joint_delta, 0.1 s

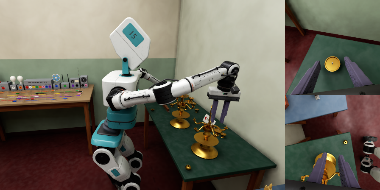R joints 115 35 -97 52 106 -106 -64, 569 -311 356, 0 8 -100, -99 11 1, 32. L joints 87 79 -122 65 68 -77 -55, 264 771 41, -40 51 -77, 79 61 0, 68. Torso joints 304. Base. Camera 236 -1053 741, -5 94 -34, 100 6 2

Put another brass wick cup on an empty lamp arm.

L486497499493506516502500 B500500500
